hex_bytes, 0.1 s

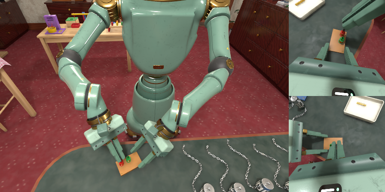R -75 464 210, 37 82 -44, -77 1 -64, 4. L -18 510 229, -62 70 -35, -49 1 87, 49. Camera 527, 0 69 72, 100 -1 0

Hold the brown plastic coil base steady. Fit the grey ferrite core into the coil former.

8298007C7800800800FED800800800800800800A59
